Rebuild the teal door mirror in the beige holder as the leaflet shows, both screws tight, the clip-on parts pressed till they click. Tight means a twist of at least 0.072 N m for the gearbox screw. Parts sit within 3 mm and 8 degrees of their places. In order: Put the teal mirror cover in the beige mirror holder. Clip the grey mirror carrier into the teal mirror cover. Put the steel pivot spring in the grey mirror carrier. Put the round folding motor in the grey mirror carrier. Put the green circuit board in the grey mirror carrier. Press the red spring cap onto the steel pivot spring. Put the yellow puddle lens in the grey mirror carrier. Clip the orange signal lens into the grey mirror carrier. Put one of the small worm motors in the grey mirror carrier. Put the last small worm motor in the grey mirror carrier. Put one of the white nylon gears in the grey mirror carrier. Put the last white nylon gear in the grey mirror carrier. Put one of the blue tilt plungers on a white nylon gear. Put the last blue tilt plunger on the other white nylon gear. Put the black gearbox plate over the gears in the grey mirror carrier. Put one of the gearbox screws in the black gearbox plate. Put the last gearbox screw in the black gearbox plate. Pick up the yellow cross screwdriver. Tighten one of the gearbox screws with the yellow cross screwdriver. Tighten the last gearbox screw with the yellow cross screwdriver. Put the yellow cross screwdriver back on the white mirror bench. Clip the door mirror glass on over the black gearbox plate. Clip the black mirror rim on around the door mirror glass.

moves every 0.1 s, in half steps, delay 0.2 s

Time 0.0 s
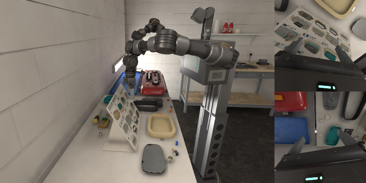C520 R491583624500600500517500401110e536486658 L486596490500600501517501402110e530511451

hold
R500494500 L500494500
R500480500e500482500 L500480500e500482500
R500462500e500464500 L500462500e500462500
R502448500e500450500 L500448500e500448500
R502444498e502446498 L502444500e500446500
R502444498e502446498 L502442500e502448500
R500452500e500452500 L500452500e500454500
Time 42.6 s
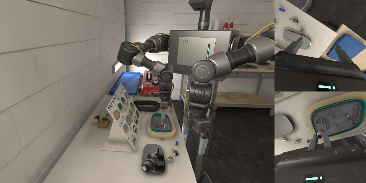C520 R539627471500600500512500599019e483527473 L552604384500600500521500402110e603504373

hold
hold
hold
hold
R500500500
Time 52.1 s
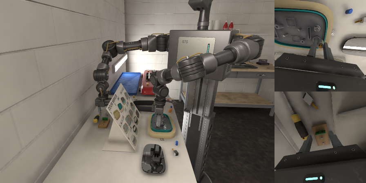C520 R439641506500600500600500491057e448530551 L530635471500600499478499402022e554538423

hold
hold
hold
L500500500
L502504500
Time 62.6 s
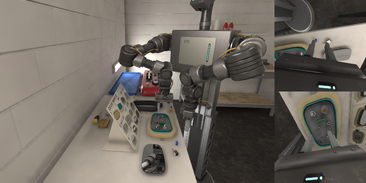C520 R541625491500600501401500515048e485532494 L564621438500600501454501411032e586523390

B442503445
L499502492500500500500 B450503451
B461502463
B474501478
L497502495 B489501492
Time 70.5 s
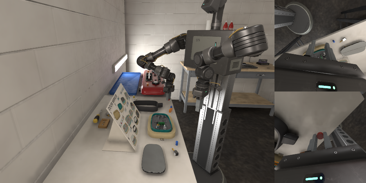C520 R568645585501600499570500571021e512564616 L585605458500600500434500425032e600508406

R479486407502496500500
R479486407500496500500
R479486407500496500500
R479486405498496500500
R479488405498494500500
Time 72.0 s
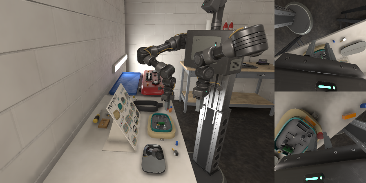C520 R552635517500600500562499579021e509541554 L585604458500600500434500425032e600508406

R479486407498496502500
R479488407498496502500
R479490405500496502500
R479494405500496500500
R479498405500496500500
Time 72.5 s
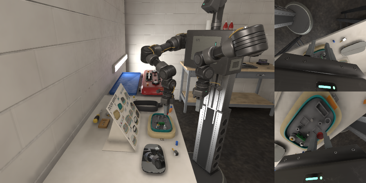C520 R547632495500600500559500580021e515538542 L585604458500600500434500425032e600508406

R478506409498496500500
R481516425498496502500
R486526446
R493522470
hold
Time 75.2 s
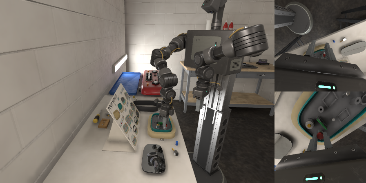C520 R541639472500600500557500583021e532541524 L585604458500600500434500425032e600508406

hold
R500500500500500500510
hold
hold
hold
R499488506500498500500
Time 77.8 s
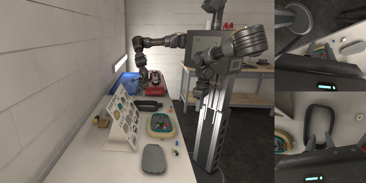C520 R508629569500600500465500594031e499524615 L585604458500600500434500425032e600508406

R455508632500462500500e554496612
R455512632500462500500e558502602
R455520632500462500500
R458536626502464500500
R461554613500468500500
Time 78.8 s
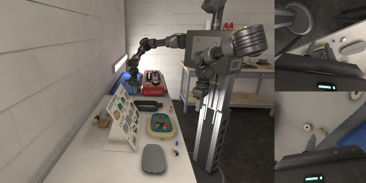C520 R490644622501600500424501565031e519529654 L585604458500600500434500425032e600508406

hold
R500500500
R500502500
R500510498
R501520496
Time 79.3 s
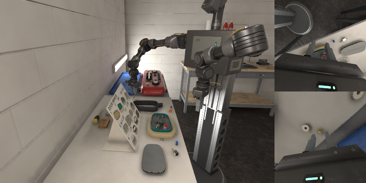C520 R489646622500600500423500564031e518530653 L585604458500600500434500425032e600508406

R503528496
R502532498
R500522500
hold
R500502500
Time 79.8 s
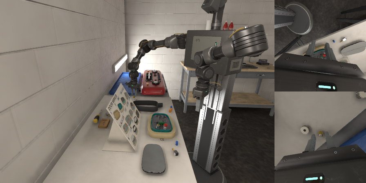C520 R490651622500600500423500564031e517533651 L585604458500600500434500425032e600508406

hold
R502500500500500500469
hold
R500500500
hold
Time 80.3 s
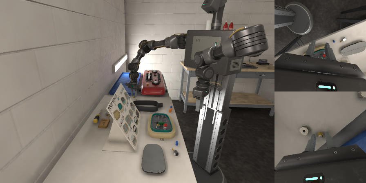C520 R490652622500600500423500564031e517534650 L585604458500600500434500425032e600508406

hold
hold
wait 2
R503476494500502500500
R510452481
R523434451500506500500
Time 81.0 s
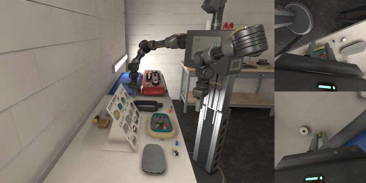C520 R490652622500600500423500564014e517534650 L585604458500600500434500425032e600508406

R541432420500508500500
R555444392502512500500
R561462377502512498500e461496448
R563480371500514498500e450506421
R565490370500514498500e446514407
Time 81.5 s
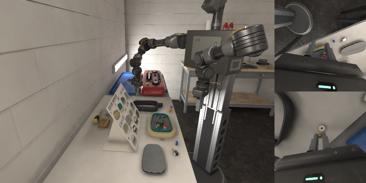C520 R498638606499600500428499569014e517529651 L585604458500600500434500425032e600508406

R567492368500514500500e447520390
R569494370500514500500e451524381
R567494372500514500500e457524370
R567494370500514498500e464522357
R565494370500514498500e473520351
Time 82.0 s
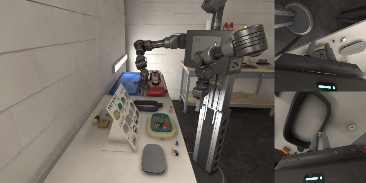C520 R513635575500600500436499577014e504532628 L585604458500600500434500425032e600508406

R565494368500514498500e484518346
R567494370498514500500e498518347
R567494370498514500500e511514343
R567496372500514500500e520512347
R567498370500514500500e532510349
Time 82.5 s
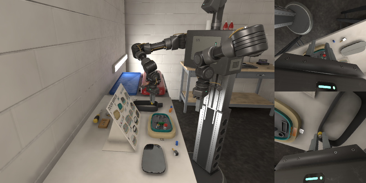C520 R529634544500600500445500584014e499537593 L585604458500600500434500425032e600508406

R565506372500512500500e545500348 L500500500
R558514383500512502500e549502367
R545526411500510502500e544514404
R531530445498506500500e532524447
R513524476e516518479
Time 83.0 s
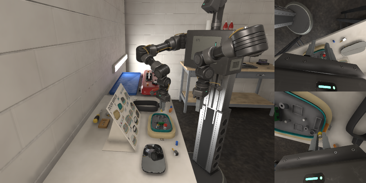C520 R544635514500600501455499589014e507539557 L585605458500600500434500425032e600508406

Re505508495
hold
hold
hold
R502502498
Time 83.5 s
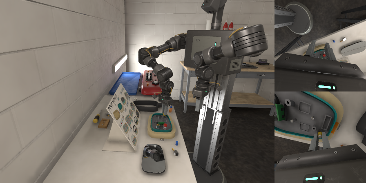C520 R546639509500600500456500590014e511542550 L585604458500600500434500425032e600508406

R502504498
R500508500
R500510500
R500512500
R500512500
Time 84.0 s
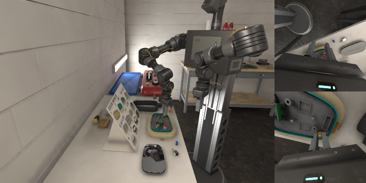C520 R547640509500600500456500590014e512543550 L585604458500600500434500425032e600508406

R500514500
hold
hold
hold
R500502500500500500510
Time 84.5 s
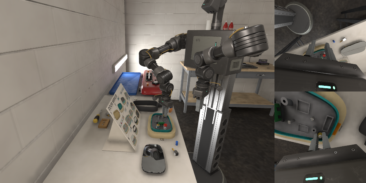C520 R547643509500600500456500590014e512545550 L585604458500600500434500425032e600508406

hold
hold
hold
R502492502
R501474504
R504454509500498500500
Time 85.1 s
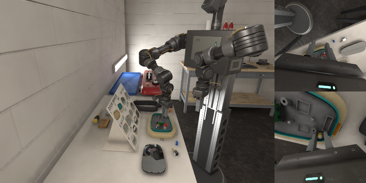C520 R547643509500600500456500590024e512545550 L585604458500600500434500425032e600508406

R512442523500492500500
R522448545502482500500
R535478572502472500500
R546510592500464500500
R554534606500460500500
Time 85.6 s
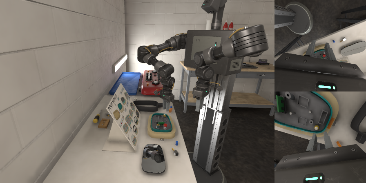C520 R550633515500600500449500586024e510539552 L585605458500600500434500425032e600508406

R554542612500458500507
R553544608500458500500
R548540594500462500500e507552526
R537534572502472500500e509546520
R524526545502482500500e508532512
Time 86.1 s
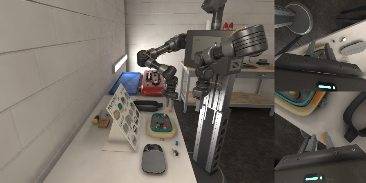C520 R562641539500600499424500565031e509548560 L585604458500600500434500425032e600508406

R512516523
hold
hold
hold
R500510498500504500500
R500520498500506500500
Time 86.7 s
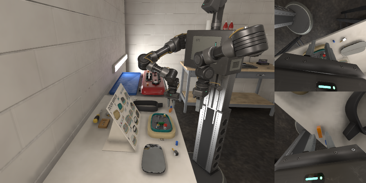C520 R566645548500600500417500556031e510555562 L585604458500600500434500425032e600508406

R500530498
R500530500
R500522500
R500510500
hold
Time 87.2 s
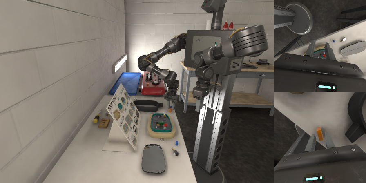C520 R566650547500600500419500558031e511559565 L585604458500600500434500425032e600508406

hold
R500500500500500500469
hold
hold
hold
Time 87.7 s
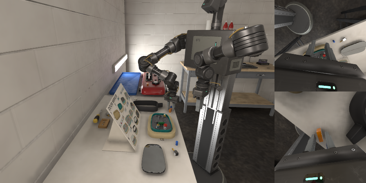C520 R566651547500600500419500558024e511560566 L585604458500600500434500425032e600508406

hold
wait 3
R498480498500502500500
R494458491500508500500
R477440471500524500500
R459436450500542500500
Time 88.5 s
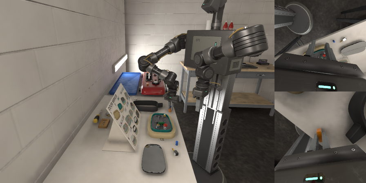C520 R566649547500600500419500559013e511559565 L585604458500600500434500425032e600508406

R439446426500562500500
R423460410500574500500
R418472403500580500500e487448492
R418476403500580500500
R423486408498578500500
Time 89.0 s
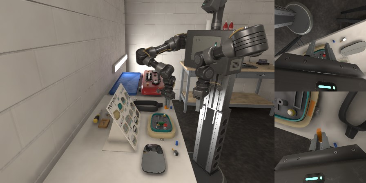C520 R553637532500600500453500588013e507545562 L585604458500600500434500425032e600508406

R430498416500570500500
R451518444500548500500
R471530468500528502500
R488526490
hold
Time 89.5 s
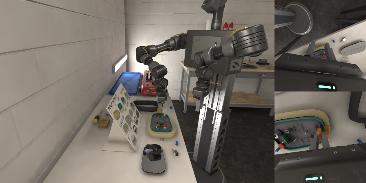C520 R538636513501600501505499600013e507540558 L585604458500600500434500425032e600508406

hold
hold
hold
R502502500
R502504498
R502508498
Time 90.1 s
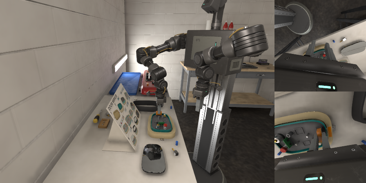C520 R537639512500600500508500600013e508542558 L585604458500600500434500425032e600508406

R500510498
R500512500
R500514500
R500510502
hold
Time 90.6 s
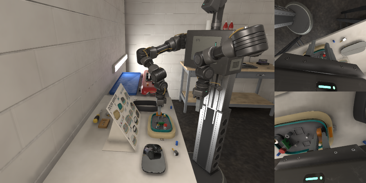C520 R537641512500600500507500600013e508544557 L585604458500600500434500425032e600508406

hold
R500502500
R500506500
R500510500
R500514500
R500516500
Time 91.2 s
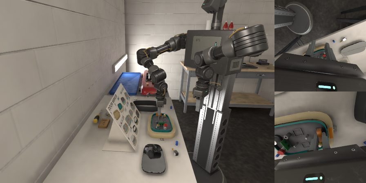C520 R537642512500600500507500600013e509545557 L585604458500600500434500425032e600508406

R500516500
hold
R500512500
R500508500
R500504500
R500500500
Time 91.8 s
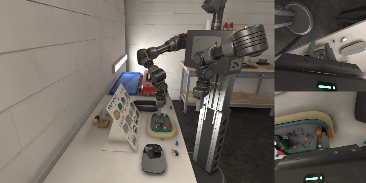C520 R537642512500600500507500600013e509545558 L585604458500600500434500425032e600508406

hold
hold
R500500500500500500510
R500500500500500500509
hold
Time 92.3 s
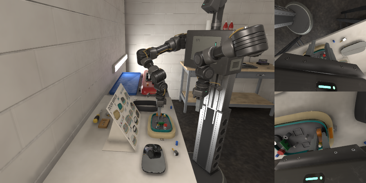C520 R537642512500600500507500600013e508545558 L585604458500600500434500425032e600508406

hold
R500496500
R500480502
R500462500
R500438500e488452498
R500424500e487430492
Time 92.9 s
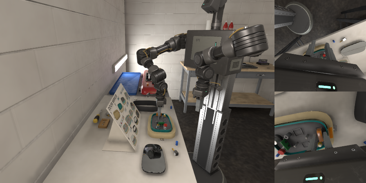C520 R537641512500600500507500600022e508544558 L585604458500600500434500425032e600508406

R500426500e487422492
R502446500e493442493
R502470500e496468497
hold
hold
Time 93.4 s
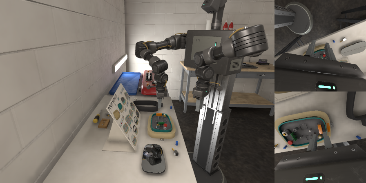C520 R537626512500600500507500600022e506530557 L585604458500600500434500425032e600508406

hold
hold
B504500499
B515500496
B530500491
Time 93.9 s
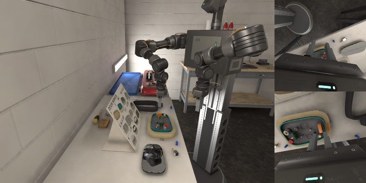C520 R537625512500600500507500600022e506529557 L585604458500600500434500425032e600508406

B544499487
B553499485
B556499485
B552500487
B543500488
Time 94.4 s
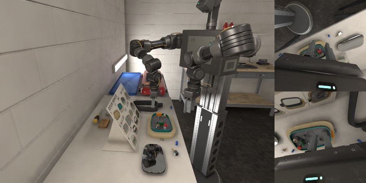C520 R521624508500600500511500599022e491529553 L567604452500600500431500427032e580508400

B530500491
B515500494
hold
hold
hold
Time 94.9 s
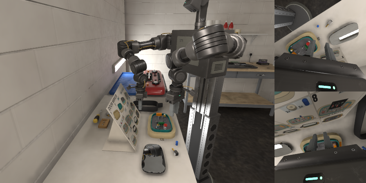C520 R502625502501600500515500599022e475529549 L546605445501600500429500430032e558508393

hold
hold
hold
hold
hold
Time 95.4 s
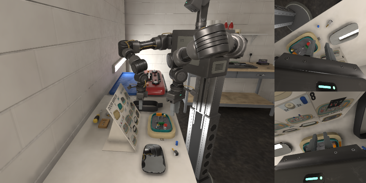C520 R503625503500600500515500599022e475529549 L547605445500600500429500430032e558508393

hold
hold
hold
R498476500500500500515 L500520490500508500505
R496444501500502500500 L502542478500518500500
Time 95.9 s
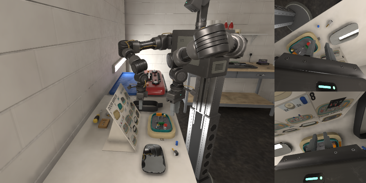C520 R503624503500600500515500599022e475529549 L547604445500600500429500430032e558508393

R487404506500506500500e492406511 L505574460500532500500
R477382512500510500500e494382521 L506596446500542500500
R453374522500518500500e494372546 L505612438500548500500
R433380532500526500500e495380568 L506616436500550500500
R408398544500536498500e497404581 L504614444500546500500
